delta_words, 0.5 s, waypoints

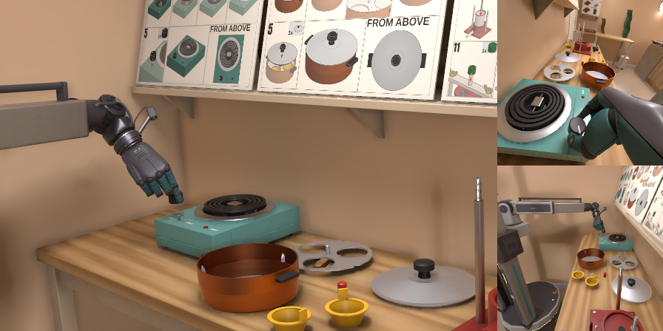R -193 404 1587, 36 89 27, 45 9 -89, 8, tips 17 27 122, 16 67 123, 7 32 70, -8 29 64, -17 31 56. Base. Camera 520, -2 22 98, 100 8 0

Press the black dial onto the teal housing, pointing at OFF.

R right 3 down 12 near 25 tipnear 5 cw 17 tipleft 1 close 8t502518494i501483496m500500500r500499500l500500501 B500500500
